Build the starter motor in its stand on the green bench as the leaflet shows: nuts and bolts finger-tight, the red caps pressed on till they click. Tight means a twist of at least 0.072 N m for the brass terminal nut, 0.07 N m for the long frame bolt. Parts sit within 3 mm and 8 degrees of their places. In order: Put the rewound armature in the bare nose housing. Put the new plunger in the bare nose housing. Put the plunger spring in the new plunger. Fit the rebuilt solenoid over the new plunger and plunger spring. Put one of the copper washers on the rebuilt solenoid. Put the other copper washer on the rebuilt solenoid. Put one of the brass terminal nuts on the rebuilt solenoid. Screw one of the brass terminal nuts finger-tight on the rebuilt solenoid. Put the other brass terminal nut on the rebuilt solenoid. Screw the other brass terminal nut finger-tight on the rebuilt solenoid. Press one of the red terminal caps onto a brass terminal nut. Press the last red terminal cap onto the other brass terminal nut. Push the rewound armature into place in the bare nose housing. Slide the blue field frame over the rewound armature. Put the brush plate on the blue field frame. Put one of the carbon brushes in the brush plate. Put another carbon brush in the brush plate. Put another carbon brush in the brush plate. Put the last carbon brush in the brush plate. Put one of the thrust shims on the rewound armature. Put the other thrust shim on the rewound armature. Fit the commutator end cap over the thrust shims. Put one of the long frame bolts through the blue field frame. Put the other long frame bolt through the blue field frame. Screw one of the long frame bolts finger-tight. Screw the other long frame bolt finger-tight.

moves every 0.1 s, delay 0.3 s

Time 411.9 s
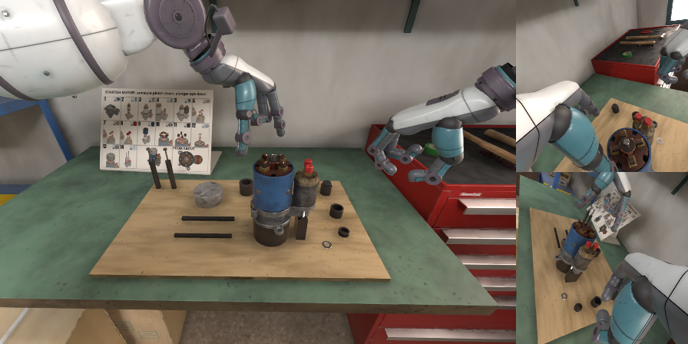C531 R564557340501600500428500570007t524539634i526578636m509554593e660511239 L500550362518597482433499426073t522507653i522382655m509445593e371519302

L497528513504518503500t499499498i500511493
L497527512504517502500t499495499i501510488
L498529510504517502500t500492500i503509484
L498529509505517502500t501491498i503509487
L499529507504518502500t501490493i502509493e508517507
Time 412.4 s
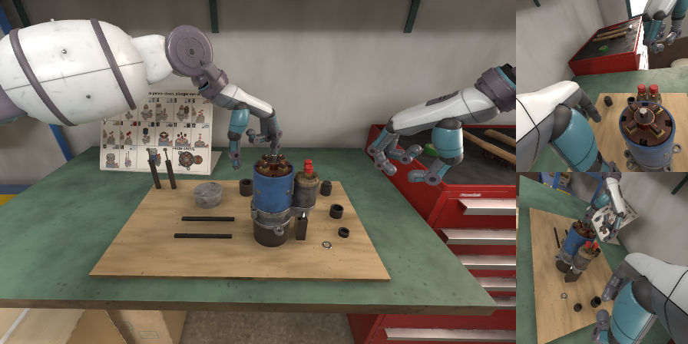C531 R564558340501600500428500570007t524539634i526578636m509554593e660512240 L497565371508598484413499451054t521497653i522399650m509445593e375530307

L499532506504518502500t502489485i501509498
L498533506504517501500t502489482i500503500
L499535505505517501500t501490487i500503500
L499537503505516501500t500491494e508520505
L500535501503513501500t500500502e506517503
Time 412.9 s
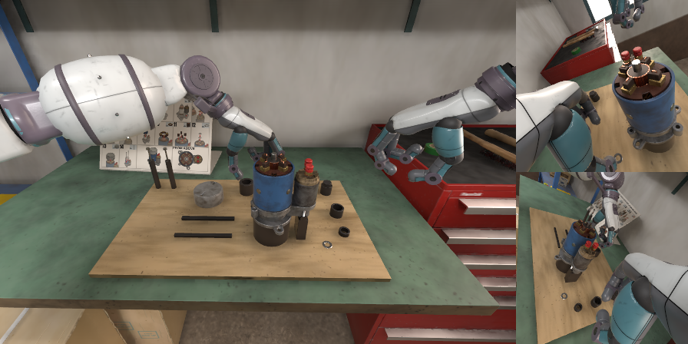C531 R564557339501600500428500570007t524539634i526578636m509554593e660511239 L496579375502600490402500480030t523480643i525414635m509445593e379539311

L500529500502508500500t500502502i500503499m500500498e504513502
L500519500501504500500t500503499i500501500m499500500
Lt500497497
Lt501493498i500499500m500500501
Lt500497499i500501500
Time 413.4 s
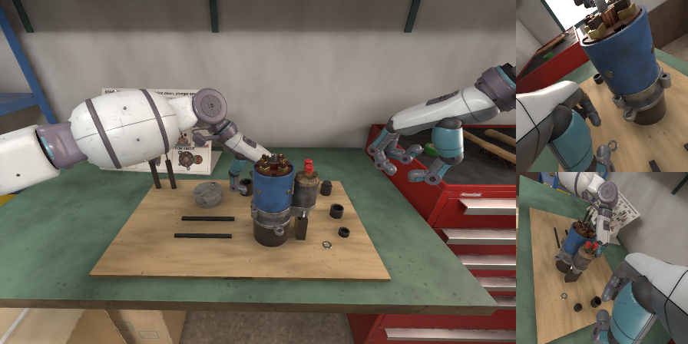C531 R564557340501600500428500570007t524539634i526578636m509554593e660511239 L496596376500600496400500502022t524474636i526417635m509445592e382548312

L500501500i500499500
L500510500t500499500
L500519501t500498500i500501500m500500499
L500523501t500499500i500499500m500500501
L500520501t500499500
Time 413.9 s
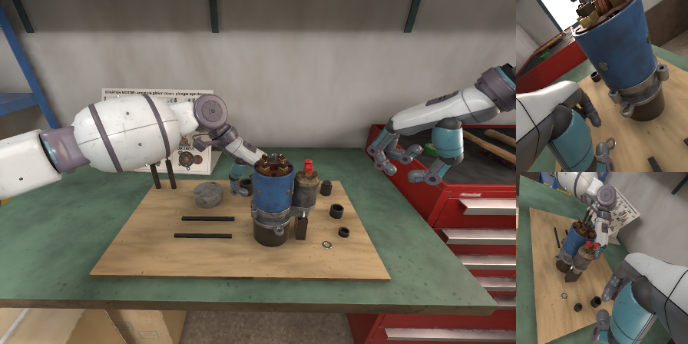C531 R564557340501600500428500570007t524539634i526578636m509554593e660511239 L496597376500600497400500502019t524470633i526417635m509445593e382549313

L500515500i500499500m500500501
L500510500
hold
hold
L500503500
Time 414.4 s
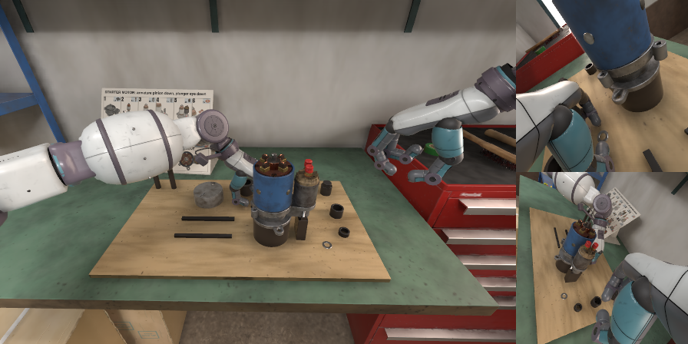C531 R564557340501600500428500570007t524539634i526578636m509554593e660511239 L496607377500600496400500502017t524468633i526416635m509445593e382554312

Li500500501
Lt500498500i500501501
Lt500495500i500504501
hold
Li500504501
Li501504501
Lt500499500i501504501
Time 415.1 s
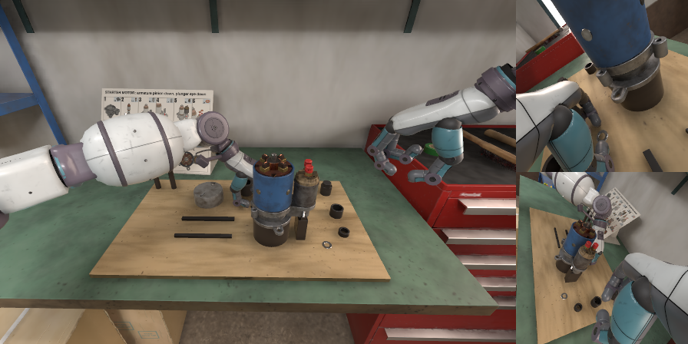C531 R564557340501600500428500570007t524539634i526578636m509554593e660511240 L496607377500600496400500502013t524465633i526418635m509445593e382554313

Lt500498500i501505500
Lt500498500i500505500
Lt500497500i500505500
Lt500497500i500504501
Lt500501500i500500501
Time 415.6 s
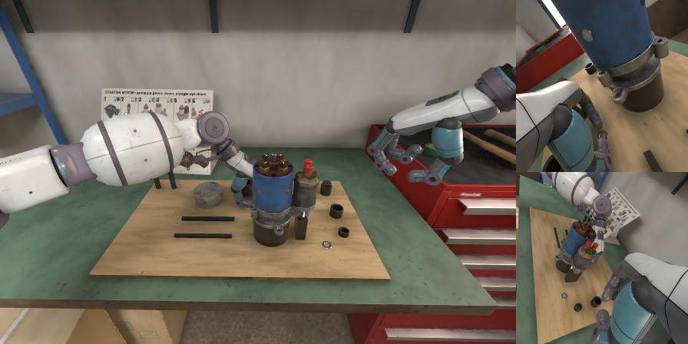C531 R564557340501600500428500570007t524539634i526578636m509554593e660511240 L496607377500600496400500502007t524462633i527423635m509445593e383554313

Lt500499499i500501499m500500498
Lt500498498i500502498m500501496
Lt500496499i500504499
Lm500500496
Lt500497499m500500496
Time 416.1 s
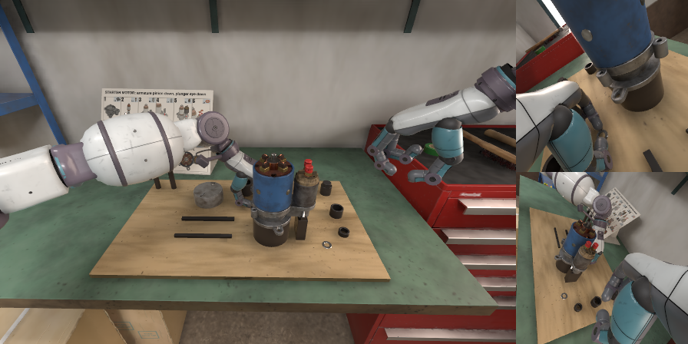C531 R564557340501600500428500570007t524539634i526578636m509554593e660511239 L496607377500600496400500502005t524461633i527425634m509446591e383554313

Lm500500496
L499502500m500500496
L499496500e499494500
L500488500m500500497
L501475500
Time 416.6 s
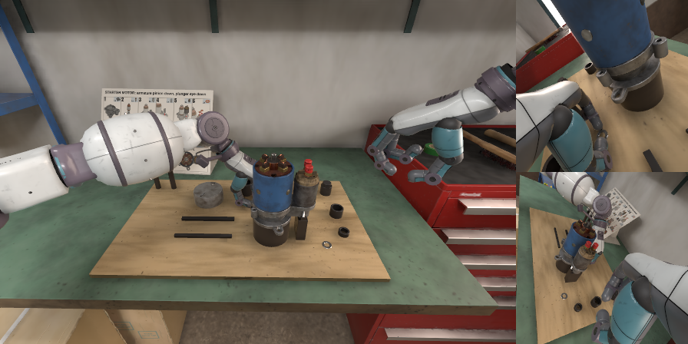C531 R564557340501600500428500570007t524539634i526578636m509554593e660511240 L496607377500600496400500502005t524461633i527425635m509446585e382554313

L501463499t500498499i500503499m500499498
L500455499i500502499m500499500e500478501
L500450498m500500502e499474500
L500447498e500474500
L501447496m500500502e503476501
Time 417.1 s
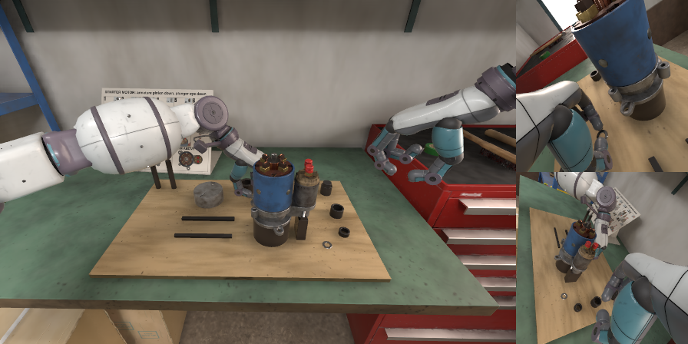C531 R564557340501600500428500570007t524539634i526578636m509554593e660511239 L496593376500600497400500502005t524461633i527425635m509445582e382547313

L502448495e504475501
L503448492e502474499
L504450489e502477499
L506450485e503476499
L508458479e500478497
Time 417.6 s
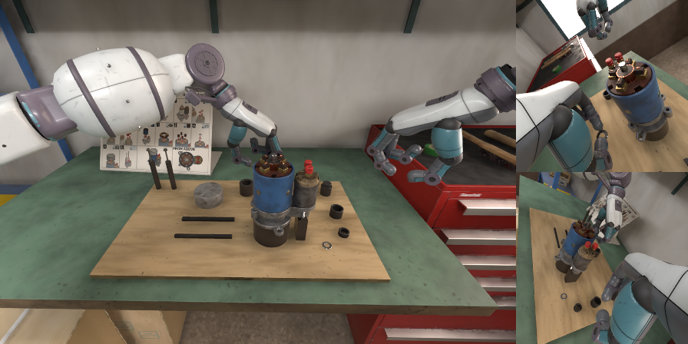C531 R564558340501600500428500570007t524539634i526578636m509554593e660511240 L497567374500600497400500502005t524461633i527425635m509445584e383534313

L511465473e499480496
L513476465e497487496
L515484461e495490495
L514495465e494493495
L511505474
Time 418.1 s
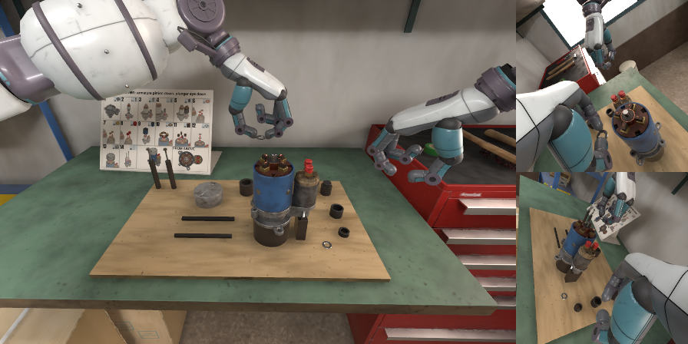C531 R564557340501600500428500570007t524539634i526578636m509554593e660511239 L501547362499600497400499502005t524461633i527425635m509445584e383523312

L506512486499500499500t501497499i501503498
L502516496i500503499
L500511501
Lt500497499
Lm500500501
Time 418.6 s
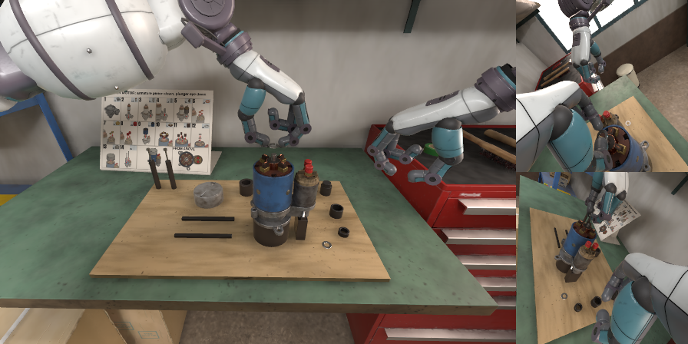C531 R564557340501600500428500570007t524539634i526578636m509554593e660511239 L506549351500600497400500502005t524461633i527425635m509445584e381523310

hold
hold
L500500501
L501501502
hold
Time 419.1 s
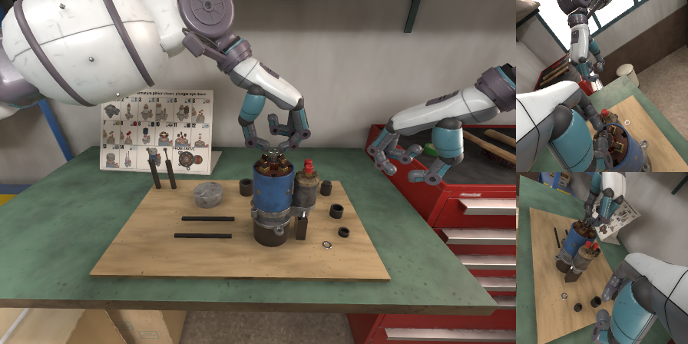C531 R564557340501600500428500570007t524539634i526578636m509554593e660511239 L506550351500600496400500502005t524461633i527425636m509445585e381524310

L501502501
hold
hold
hold
hold
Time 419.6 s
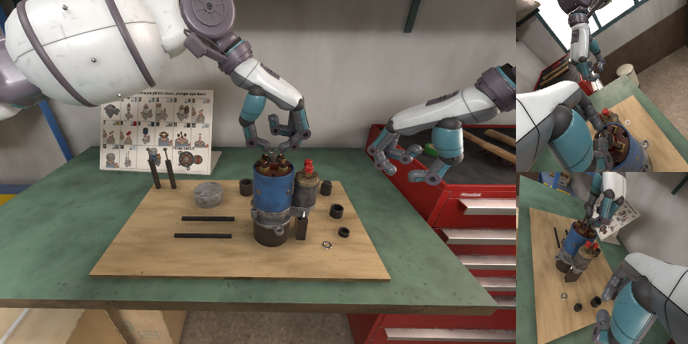C531 R564557340501600500428500570007t524539634i526578636m509554593e660511239 L506550351500600496400500502005t524461633i527425636m509445585e381525311

hold
L500501500
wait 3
L500502500
L500503500
L500503500
L500502500
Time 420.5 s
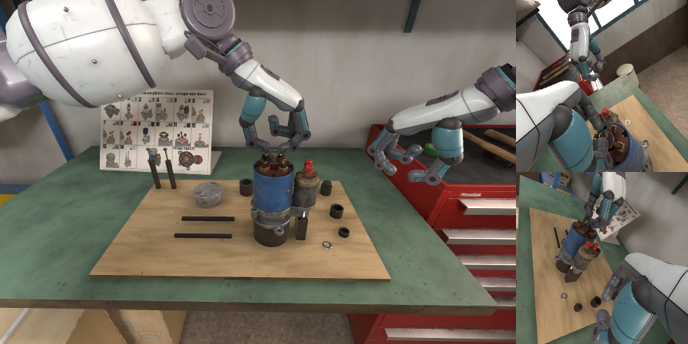C531 R564557340501600500428500570007t524539634i526578636m509554593e660511239 L506551351500600496400500502005t524461633i527425636m509445585e381525311

L500502500
L500502500
hold
hold
hold
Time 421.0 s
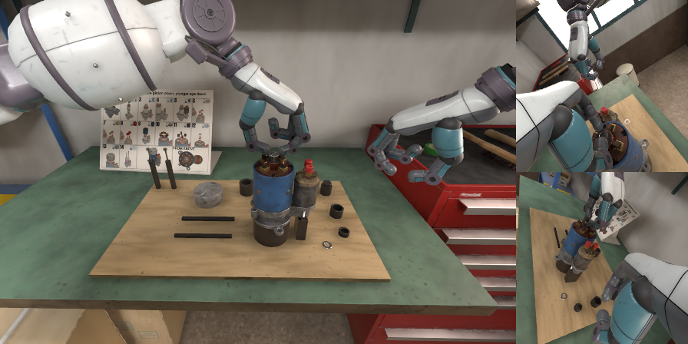C531 R564557340501600500428500570007t524539634i526578636m509554593e660511239 L506552351500600496400500502005t524461633i527425636m509445585e381526311

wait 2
L499502500
L499505500
L500506500
L500505500
hold
L500501500
hold
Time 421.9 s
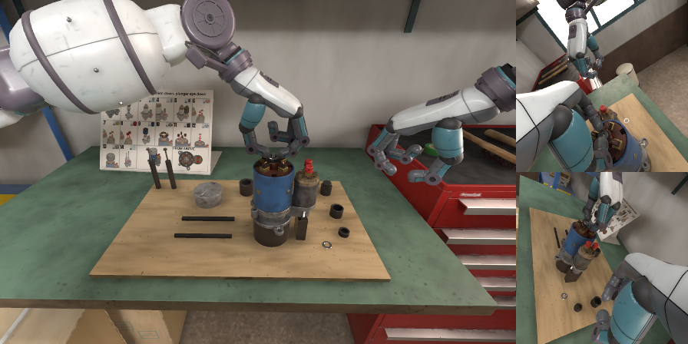C531 R564557340501600500428500570007t524539634i526578636m509554593e660511239 L506554351500600496400500502005t524461633i527425636m509445585e381527311

hold
Rt500497500i500503500 Lt500499500i500501499
Rt500493500i499506500 Lt500499500i500501500
Rt500494500 Lt500501500i500499500
hold
Lt500502500i500498500
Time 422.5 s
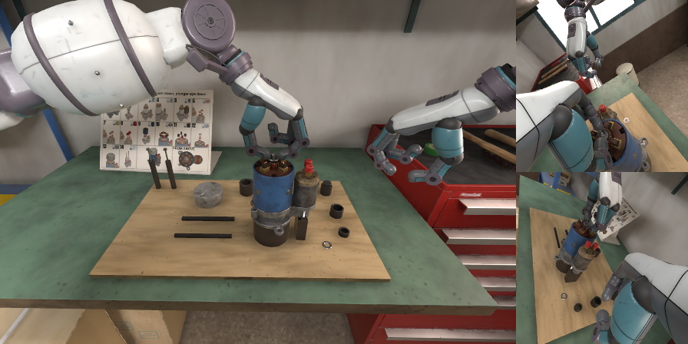C531 R564557340501600500428500570011t524536633i526580636m509554593e660511239 L506554351500600496400500502005t524461634i527426635m509445585e381527311

Lt500504500i499494500m500500503
Lt500503500m500500505
Lt500501500m500500506
hold
hold
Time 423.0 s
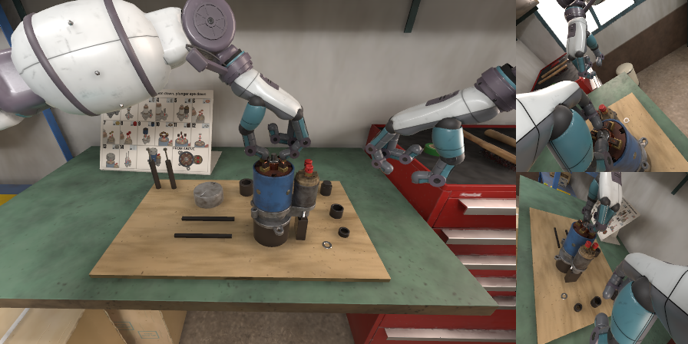C531 R564557340501600500428500570016t524533633i525584636m509554593e660511239 L506554351500600496400500502011t524465633i526420636m509445588e381527311

R497504500500502501500 L500496500m500500501
R491512501500506501500 L499489500e500493499
R486519501500511501500 L495483497501497500500e494487494
R482523502499515500500 L487480492501492500500
R481525501499517500500 L479482487500487500500
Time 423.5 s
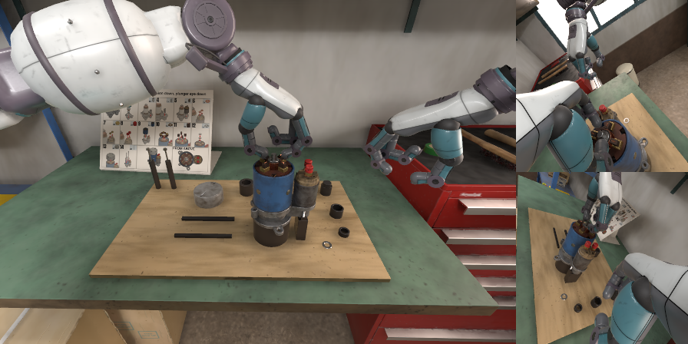C531 R562559340500600500431500572016t524533633i525584636m509554593e660511240 L506553351500600496400500502012t524464633i526419636m509445592e381526310

R480524501500518500500 L473485485500483499500
R482522501500519501500 L471489484501481499500
R483521501500519501500 L472490484501481500500e468488470
R483522501500518500500 L474492484500481500500e472485470
R484522502501518500500 L475493485500480500500e474488471
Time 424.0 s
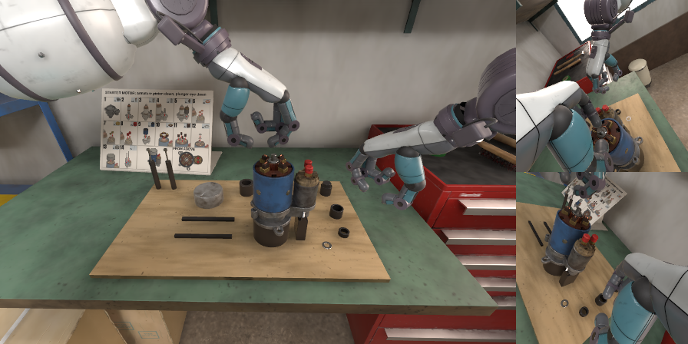C531 R553572341499600499455501589016t524533633i525584636m509554593e656505247 L496545346501600498402501478012t524464633i526419636m509445592e369520300

R484522502501518500500 L475493486501480500500e476491472
R483523502500519501500 L474494486501481501500e478492473
R483525501500519501500 L474493485500481501500
R482526502500518500500 L474492485500481500500
R485528501500515500500 L473492484500481500500
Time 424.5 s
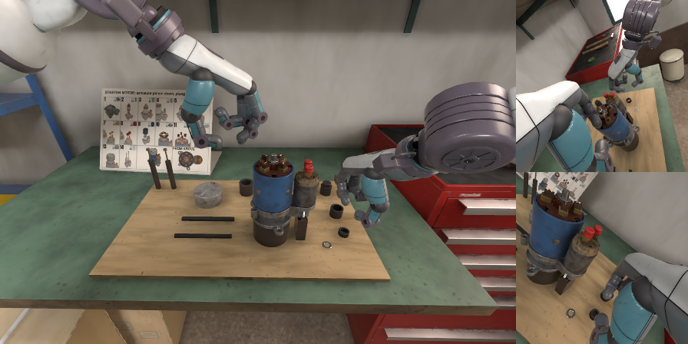C531 R545583342497600499486501599016t524533633i525584636m509554593e648499259 L482541338501600499416500446012t524464633i526419636m509445592e355514286

R489527501500511500500 L471493483500481501500
R495521500501507500500 L472492484500482501500e484495474
L475493485500486501500e486498477
R500502500 L482494488500491501500e490502485
R500500500 L490497494500496501500e496504495
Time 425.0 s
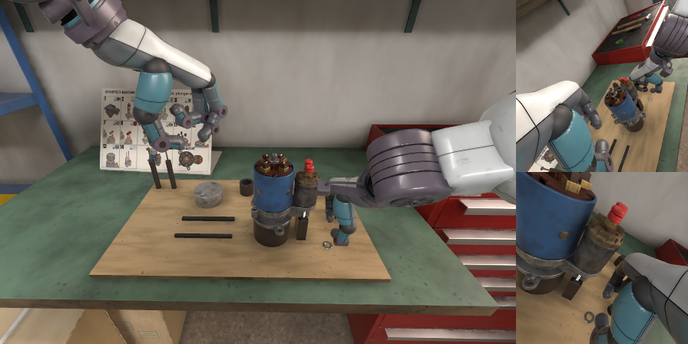C531 R538596342496600500510500600016t524533633i525584636m509554593e638499274 L468537330501600500438500421012t524464633i526419636m509445592e346512272

hold
hold
hold
hold
L500500499
